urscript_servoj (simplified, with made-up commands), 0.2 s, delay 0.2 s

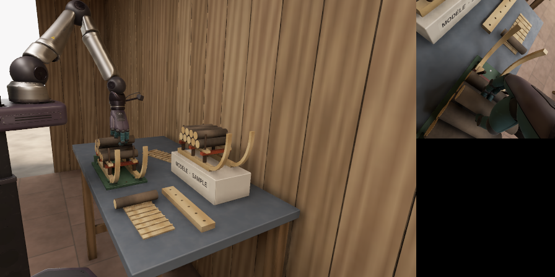R joints -19 44 -45 129 -128 -28 -138, 351 -106 166, 12 47 -87, -27 -83 -49, 30, tips 15 24 124, 24 69 125, 6 69 125, -10 43 56, -22 41 51. Torso joints 848. Base. Camera -265 -1095 465, 76 60 -24, 63 -77 4
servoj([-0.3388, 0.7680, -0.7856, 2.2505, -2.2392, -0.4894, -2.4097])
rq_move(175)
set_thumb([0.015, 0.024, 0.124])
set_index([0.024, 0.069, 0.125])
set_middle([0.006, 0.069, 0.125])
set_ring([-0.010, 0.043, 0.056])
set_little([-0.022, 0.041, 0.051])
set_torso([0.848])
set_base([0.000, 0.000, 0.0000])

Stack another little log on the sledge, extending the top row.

servoj([-0.2910, 0.7995, -0.7288, 2.2405, -2.1956, -0.4523, -2.4458])
rq_move(213)
set_thumb([0.017, 0.046, 0.118])
set_index([0.023, 0.058, 0.122])
set_middle([0.006, 0.059, 0.121])
set_ring([-0.011, 0.042, 0.056])
